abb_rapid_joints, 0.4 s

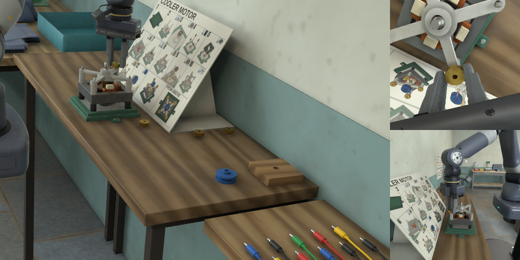R joints -34 45 74 0 61 167, 487 293 938, 0 0 -100, -73 68 0, 26. Torso joints 518. Camera -128 -1303 1442, 45 81 -37, 89 -44 10
MoveAbsJ [-34.4,45.1,73.9,0.0,60.9,167.3], vmax, fine, tool0;
g_MoveTo 25.8;
Set_torso [518.0];

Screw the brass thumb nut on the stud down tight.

MoveAbsJ [-34.4,45.2,73.7,-0.1,61.0,168.5], vmax, fine, tool0;
g_MoveTo 40.8;
